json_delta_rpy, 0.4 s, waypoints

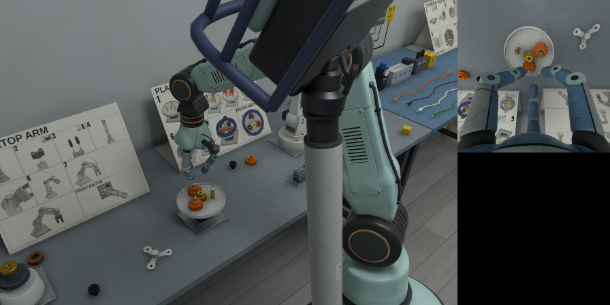R 399 168 964, 1 1 -100, 47 88 2, 31, tips 0 -23 147, 20 12 146, -20 11 146. Base. Camera -298 575 1586, 65 -49 -58, -61 -80 -1

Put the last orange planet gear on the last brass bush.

{"arm": {"position": {"x": 30.5, "y": -22.8, "z": 8.2}, "rotation": {"roll": -0.2, "pitch": 0.3, "yaw": -0.9}, "grip": 0.22, "thumb": {"thumb_x": 0.0, "thumb_y": -0.1, "thumb_z": -0.7}, "index": {"index_x": 0.2, "index_y": 0.0, "index_z": 0.1}, "middle": {"middle_x": 0.0, "middle_y": -0.2, "middle_z": 0.0}}, "base": {"forward": 0.0, "left": -0.1, "turn_left": 0.0}}
